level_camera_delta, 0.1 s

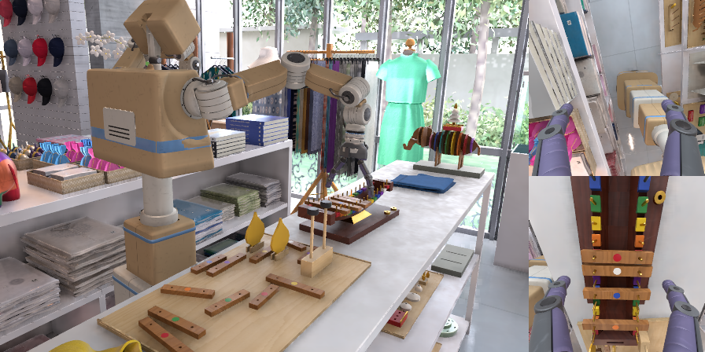R 271 379 1305, -6 100 -7, 75 0 -66, 126, tips 0 -77 145, 0 76 145. L -300 243 1796, 0 100 0, 72 0 -69, 126, tips 0 75 146, 0 -74 147. Base. Camera 498, 0 25 97, 100 -1 0

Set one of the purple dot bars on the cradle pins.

R481487485500508500500i500501500 L500500500500500500500 B500500500
